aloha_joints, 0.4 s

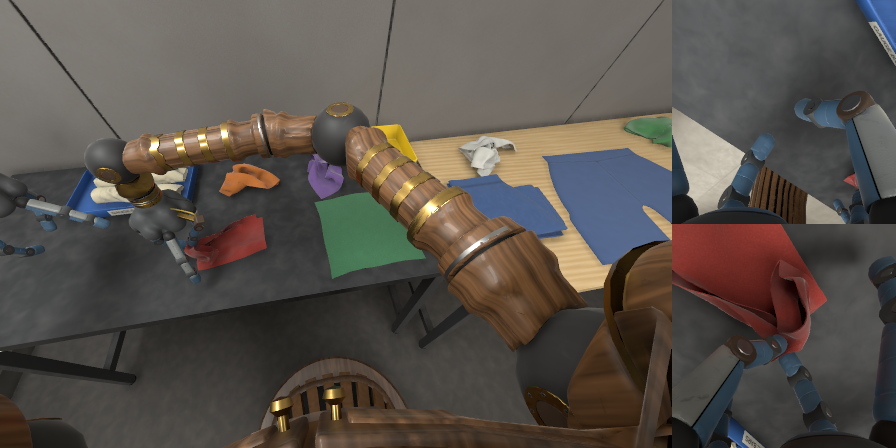R joints -14 86 -93 77 87 -87 -17, 541 322 48, 0 -1 -100, -31 95 -1, 0, tips 0 -9 180, 116 0 177, -5 10 180, -116 0 177. L joints 87 107 -101 105 -76 76 15, 550 609 140, 0 0 -100, 100 0 0, 40, tips 0 30 179, 146 0 157, 0 -30 179, -146 0 158. Torso joints 264. Base. Head -10 54. Camera 108 -7 648, 58 -10 -81, -17 -99 0
[1.512, 1.876, -1.756, 1.828, -1.319, 1.323, 0.254, 0.21, 0.000, 0.030, 0.179, 0.146, 0.000, 0.157, 0.000, -0.030, 0.179, -0.146, 0.000, 0.158, -0.245, 1.507, -1.618, 1.342, 1.516, -1.515, -0.292, 0.00, 0.000, -0.009, 0.180, 0.116, 0.000, 0.177, -0.005, 0.010, 0.180, -0.116, 0.000, 0.177, 0.264, 0.000, 0.000, 0.000, -0.172, 0.942]

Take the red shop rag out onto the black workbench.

[1.511, 1.875, -1.756, 1.828, -1.319, 1.323, 0.254, 0.21, 0.000, 0.030, 0.179, 0.146, 0.000, 0.157, 0.000, -0.030, 0.179, -0.146, 0.000, 0.157, -0.253, 1.501, -1.619, 1.332, 1.508, -1.508, -0.293, 0.00, 0.000, 0.008, 0.169, 0.116, 0.000, 0.177, 0.000, -0.013, 0.165, -0.116, 0.000, 0.176, 0.264, 0.000, 0.000, 0.000, -0.172, 0.942]
